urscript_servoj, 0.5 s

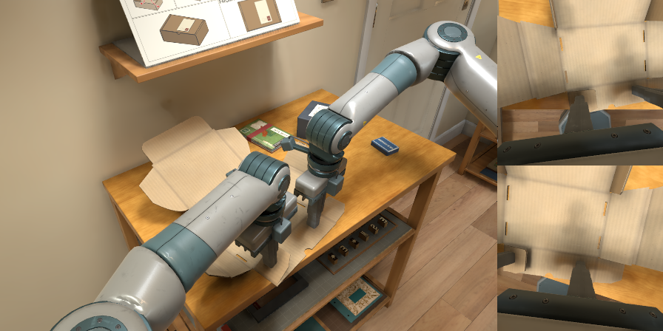R joints 112 27 -108 114 -78 76 -97, 533 -83 16, 5 -1 -100, 1 -100 1, 0. L joints 103 32 -95 116 99 -79 84, 533 76 27, 5 -13 -99, 1 -99 14, 0. Torso joints 527. Base. Camera 224 455 668, 54 -57 -62, -74 -67 -3
servoj([1.9521, 0.4639, -1.8771, 1.9959, -1.3666, 1.3203, -1.6889]) # right
rq_move(255) # right
servoj([1.8048, 0.5611, -1.6640, 2.0167, 1.7249, -1.3745, 1.4626]) # left
rq_move(255) # left
set_torso([0.527])
set_base([0.000, 0.000, 0.0000])

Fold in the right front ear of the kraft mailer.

servoj([1.9995, 0.7030, -1.9154, 2.0641, -1.3701, 1.3594, -1.8592]) # right
servoj([1.7979, 0.5487, -1.6858, 2.0183, 1.7066, -1.3471, 1.4737]) # left
